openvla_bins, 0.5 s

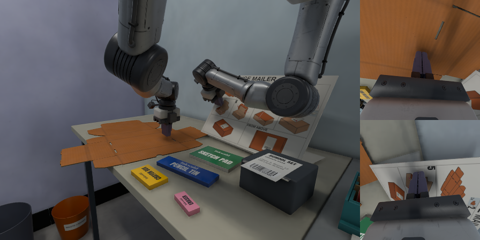R 172 -81 823, 44 59 67, 62 -74 25, 0. L -57 50 763, -6 95 32, 81 -14 57, 0. Base. Camera 260, 1 -97 -23

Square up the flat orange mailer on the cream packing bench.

139 120 147 128 118 126 14 119 144 123 125 127 130 14 128 128 128
